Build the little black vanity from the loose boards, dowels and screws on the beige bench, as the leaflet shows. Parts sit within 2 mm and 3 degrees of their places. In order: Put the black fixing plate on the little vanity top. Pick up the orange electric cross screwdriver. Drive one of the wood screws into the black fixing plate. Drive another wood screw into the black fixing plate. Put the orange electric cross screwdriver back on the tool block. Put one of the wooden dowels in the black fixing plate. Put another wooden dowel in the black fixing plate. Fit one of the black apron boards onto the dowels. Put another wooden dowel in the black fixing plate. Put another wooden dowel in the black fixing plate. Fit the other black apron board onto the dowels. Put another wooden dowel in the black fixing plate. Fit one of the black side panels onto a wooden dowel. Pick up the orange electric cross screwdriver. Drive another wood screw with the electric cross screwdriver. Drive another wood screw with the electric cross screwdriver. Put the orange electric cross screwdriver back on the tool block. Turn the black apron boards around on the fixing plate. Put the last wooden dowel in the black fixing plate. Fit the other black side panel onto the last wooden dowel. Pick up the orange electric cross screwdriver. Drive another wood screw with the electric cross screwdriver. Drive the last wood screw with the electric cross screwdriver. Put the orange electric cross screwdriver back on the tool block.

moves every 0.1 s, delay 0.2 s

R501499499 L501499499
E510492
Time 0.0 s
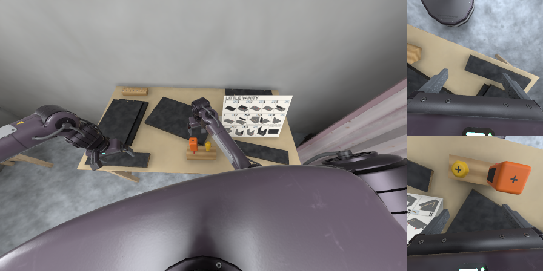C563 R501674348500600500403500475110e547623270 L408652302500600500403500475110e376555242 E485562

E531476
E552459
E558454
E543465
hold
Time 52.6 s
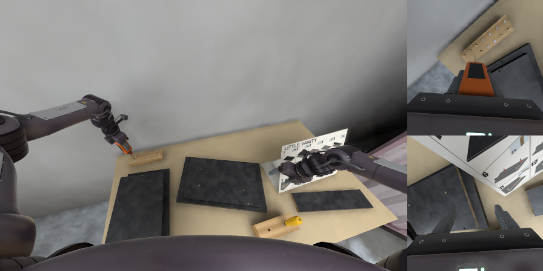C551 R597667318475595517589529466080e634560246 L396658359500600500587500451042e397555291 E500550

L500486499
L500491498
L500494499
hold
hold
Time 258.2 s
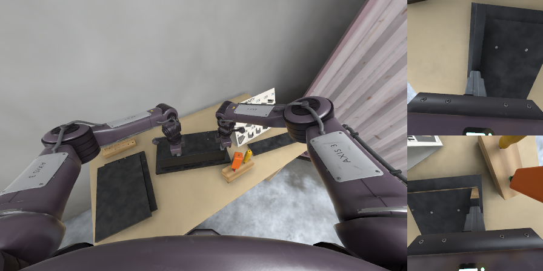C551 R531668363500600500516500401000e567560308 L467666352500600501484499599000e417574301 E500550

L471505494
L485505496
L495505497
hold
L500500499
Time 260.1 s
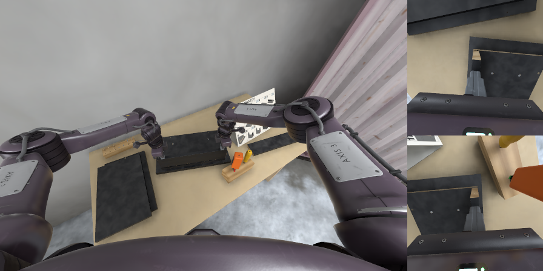C551 R531668363501600500516500401000e568560309 L448668349500600500483500599000e405572294 E500550

R501512498 L501513499
R501515499 L501515499
R501516498 L501516499
R501517498 L500517499
R501518498 L500517499
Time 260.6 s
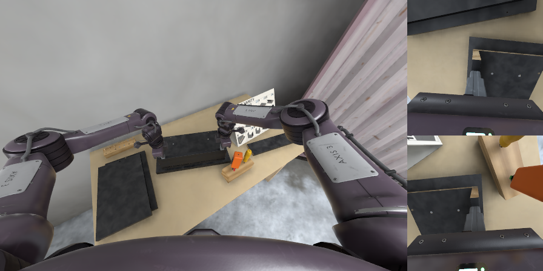C551 R531670365500600501516501401000e566562311 L448670351500600501483499599000e406573297 E500550

R501518498 L500518499
R501519498 L500518499
R501519498 L500519499
R501520498 L500519499
R501520498 L501520499
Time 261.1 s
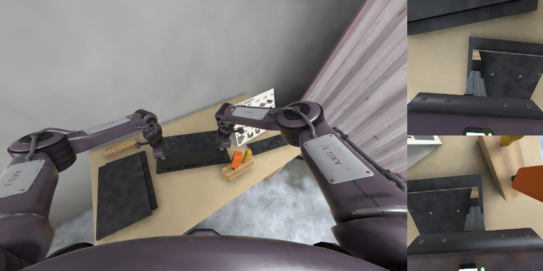C551 R531671366500600501516501401000e565564312 L448671352500600501483499599000e407574299 E500550

R501521498
L501521499
R501522498
hold
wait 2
R501516498 L500516499
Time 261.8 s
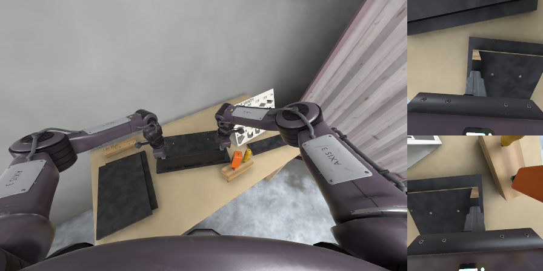C551 R531671367500600501516501401000e564564313 L448671353500600501483499599000e407574300 E500550

R501509498 L500509499
R501499498 L500499499
R501488498 L501488499
R501478498 L501477498
R502473495 L501472494
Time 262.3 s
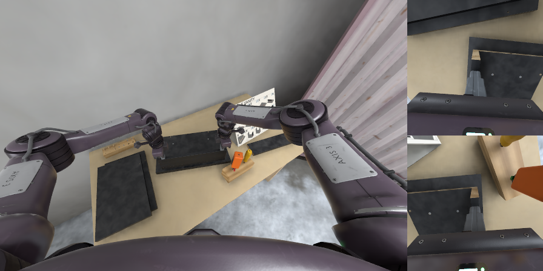C551 R531670364500600499517499401000e566562309 L448670349500600500483500599000e406573295 E500550

R501479495 L501479494
R501489497 L501489497
hold
hold
R501501499
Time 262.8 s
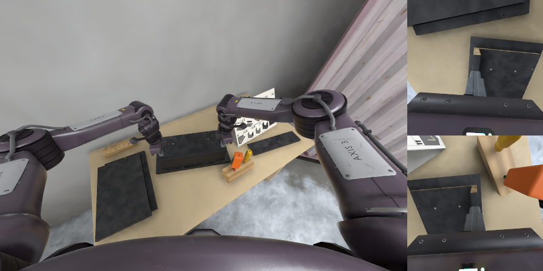C551 R531660363501600500516500401000e570556309 L448660349500600501483499599000e403569294 E500550

hold
hold
R501499498
hold
hold
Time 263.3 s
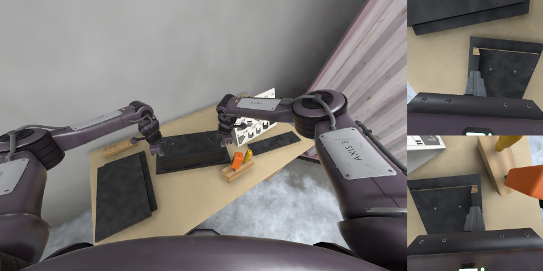C551 R532660363501600500516500401000e571555309 L448660348500600500483500599000e403569294 E500550

L501500498
hold
hold
hold
R505494496
R510487492 L500500499
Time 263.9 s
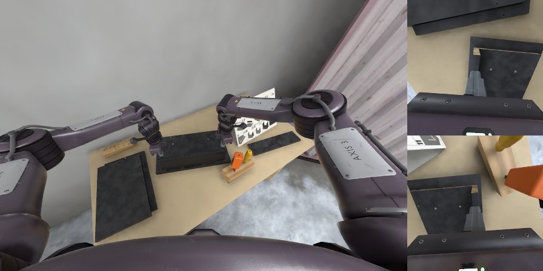C551 R531660363501600500517500401000e570555308 L448660348500600500483500599000e403569294 E500550

R517478488
R523471484e526478493
R527466481
R529465479
R532471478
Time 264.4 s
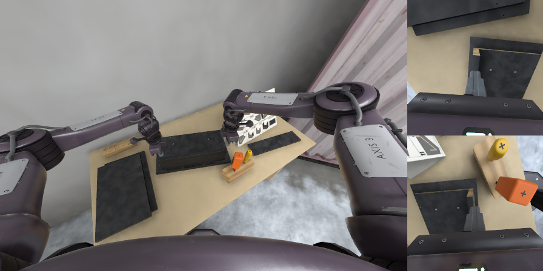C551 R538651358501600501516500401000e581548306 L448661348500600500483500599000e403570293 E500550

R535479477499500500500
R538488474
R540495472
R541498472e532497474
R542500471e530498472
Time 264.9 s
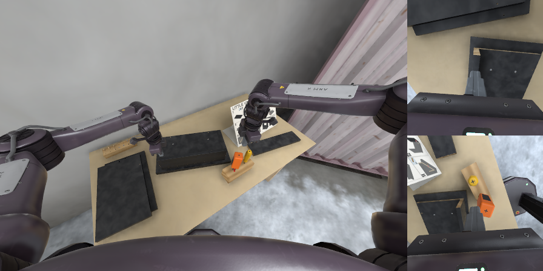C551 R556638346500600500516500401000e602539295 L448661348500600500483500599000e403570294 E500550

R542501471
R541504471
R540508473
R539513473
R535516476
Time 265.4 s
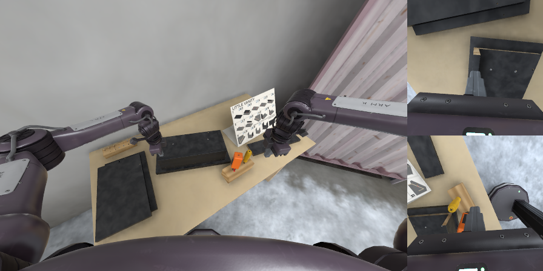C551 R579638331500600500517500401000e620540276 L447661349500600500483500599000e402570294 E500550

R531517478e515517473
R523513483e510516480
R515508489e505511489
R507503494e502505496
hold
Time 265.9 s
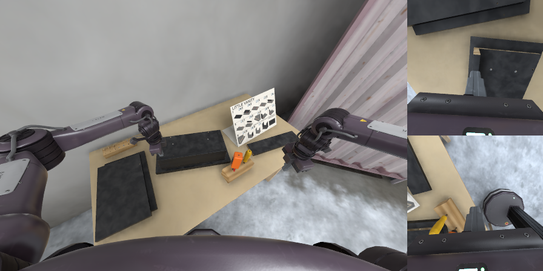C551 R597646319500600500517500401000e630548259 L447660349500600500483500599000e402570294 E500550

hold
hold
hold
hold
R498499499
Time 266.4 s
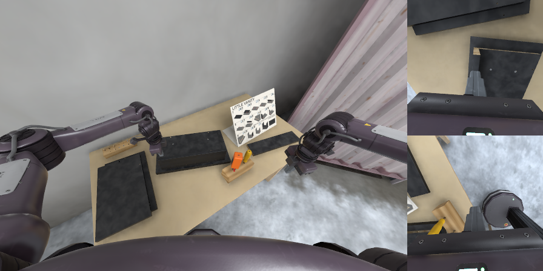C551 R599648318500600500517500401000e631550257 L447661349500600500483500599000e403570294 E500550

hold
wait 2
R499499499 B502500498
B508500494
B516500489
B524500483
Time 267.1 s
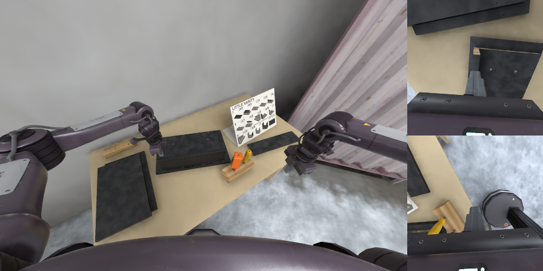C551 R598648318501600500517500401000e631550258 L447661349500600500483500599000e403570294 E500550

B531500478
B537500474
B541499471
B543499469
B544499468
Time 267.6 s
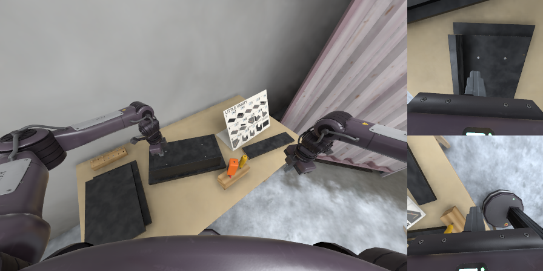C551 R599648319501600500516500401000e631550259 L448661349500600500483500599000e403570295 E500550

B544499469
B542499470
B538499473
B533500476
B527500481
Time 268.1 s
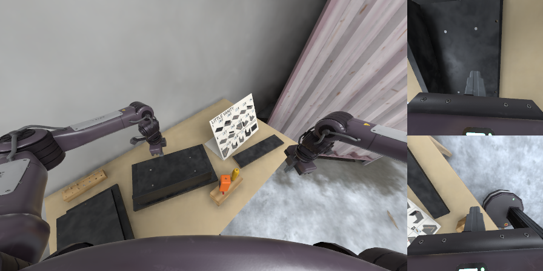C551 R598648318500600500517500401000e631550257 L447661349500600500483500599000e402570294 E500550

L499498497 B519500486
B511500492
hold
hold
hold
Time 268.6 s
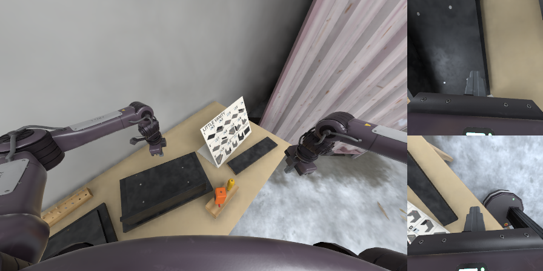C551 R598648317500600500517500401000e631550256 L447661348500600500483500599000e402570293 E500550

hold
hold
hold
hold
hold
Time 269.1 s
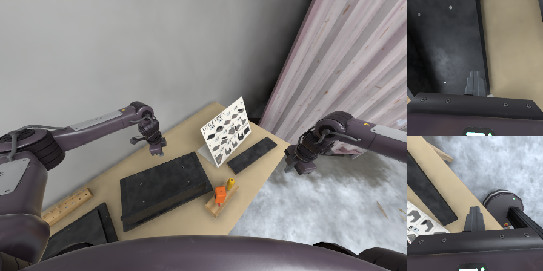C551 R598648318501600500516500401000e631550258 L447661349500600500483500599000e403570295 E500550

hold
L492500495500500500524
L484503492
L473505486500499500500
L464506481
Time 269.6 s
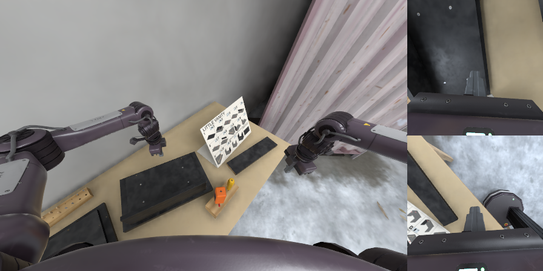C551 R598648318500600500517500401000e630550258 L446661348500600500484500599000e401570294 E500550

L457508478
L455508476500499500500
L455508476
L454508477500499500500
L455508477
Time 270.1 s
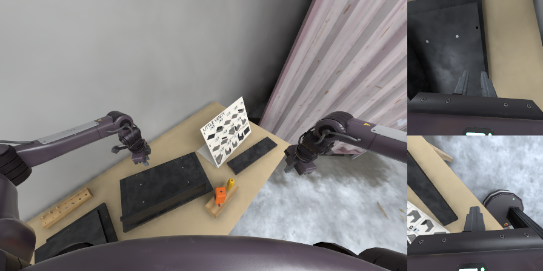C551 R599648318500600500517500401000e631550258 L427665339500600500482500598024e389569281 E500550

L455509477500499500500
L455508477
L455508476500499500500
L455508476
L455508477501499500500
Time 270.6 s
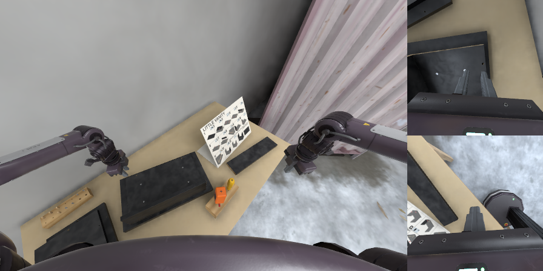C551 R599648318501600500517500401000e631550258 L402670326500600500481500598024e379566264 E500550

L455508477
L455508477500499500500
L456508476
L456508476500499500500
L455508477500498500500
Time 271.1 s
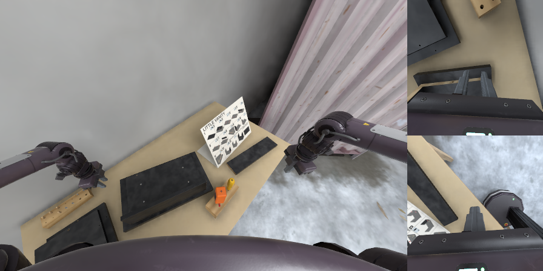C551 R599648318501600500517500401000e631550258 L376675314501600500479500598024e374563252 E500550

L455508477
L455507477500499501500
L456507476
L456508476
L457508477501499500500e502507510
